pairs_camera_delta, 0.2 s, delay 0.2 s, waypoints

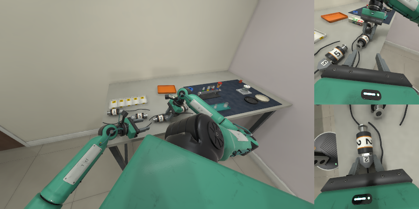R 72 89 745, -47 76 45, -30 -62 73, 40. L -75 118 626, 72 -5 69, 58 58 -57, 59. Camera 1373, 0 -76 -65

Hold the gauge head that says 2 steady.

R: position x=-2 y=+1 z=-4 rotation rx=+0.1 ry=+0.0 rz=+0.0 grip=-40 | L: position x=+4 y=+3 z=+3 grip=-12
